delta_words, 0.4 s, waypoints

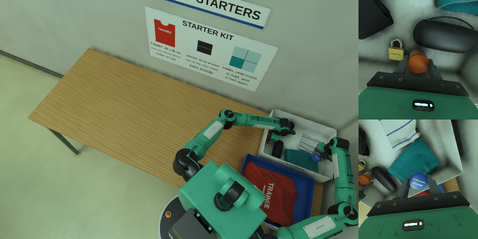R 885 1316 470, 0 100 2, 73 2 -68, 48. L 677 1440 645, 0 100 0, -40 0 -92, 51. Base. Camera 2303, 2 88 48, 100 -3 0

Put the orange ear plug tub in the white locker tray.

R right 0 tipaway 0 close 2 L right 0 open 16 B501500500
